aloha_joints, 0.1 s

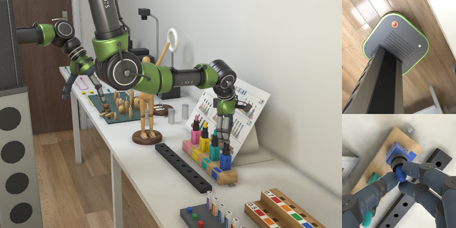R joints 8 4 82 21 -56 138, 530 -266 151, -5 -7 -100, -90 -43 8, 1, tips 0 -9 146, 12 12 147, -12 6 146. L joints -2 -43 132 34 -67 119, 235 160 243, 0 0 -100, 57 -82 0, 126, tips 0 75 145, 12 -74 147, -12 -74 147. Torso joints 828. Base. Camera -415 -1144 697, 59 73 -34, 78 -63 1
[-0.028, -0.745, 2.303, 0.594, -1.169, 2.079, 1.00, 0.000, 0.075, 0.145, 0.012, -0.074, 0.147, -0.012, -0.074, 0.147, 0.147, 0.067, 1.439, 0.361, -0.983, 2.414, 0.01, 0.000, -0.009, 0.146, 0.012, 0.012, 0.147, -0.012, 0.006, 0.146, 0.828, 0.000, 0.000, 0.000]

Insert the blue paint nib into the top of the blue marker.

[-0.030, -0.743, 2.303, 0.592, -1.170, 2.083, 1.00, 0.000, 0.075, 0.145, 0.012, -0.074, 0.147, -0.012, -0.074, 0.147, 0.148, 0.071, 1.413, 0.366, -0.965, 2.404, 0.00, 0.000, -0.006, 0.145, 0.012, 0.006, 0.145, -0.012, 0.006, 0.146, 0.828, 0.000, 0.000, 0.000]
